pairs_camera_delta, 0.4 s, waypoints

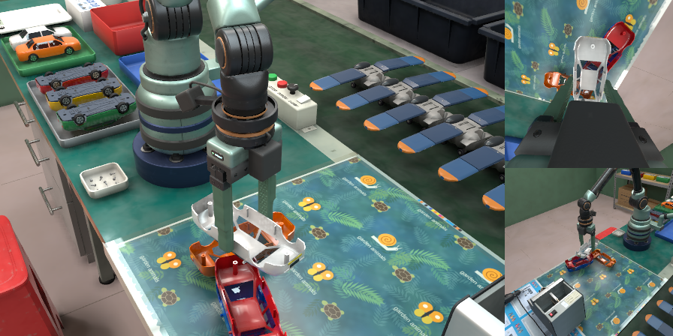R -7 73 673, 0 81 58, -70 42 -58, 57. Camera 581, -1 -82 -58

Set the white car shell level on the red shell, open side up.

position x=+2 y=+39 z=-24 rotation rx=-0.1 ry=+21.3 rz=+15.2 grip=-10
